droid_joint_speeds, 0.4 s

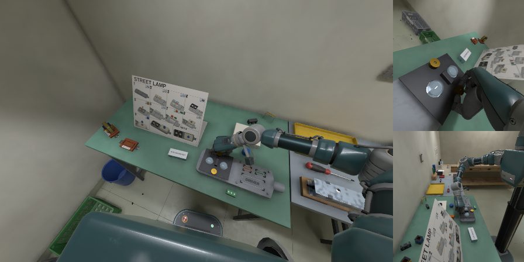R joints 73 47 -106 105 99 -36 -51, 426 -43 895, 5 2 -100, -10 99 1, 9, tips 17 31 107, 18 65 109, 7 45 69, -10 42 62, -21 41 56. Torso joints 800. Base. Camera 125 10 1510, 56 12 -82, 20 -98 0

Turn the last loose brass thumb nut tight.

[0.00, 0.00, 0.00, 0.00, 0.00, 0.00, 0.00, 0.85, -0.016, -0.037, 0.010, 0.005, 0.037, 0.012, 0.000, 0.000, 0.000, 0.000, 0.000, 0.000, 0.000, 0.000, 0.000, 0.000, 0.000, 0.000, 0.000]
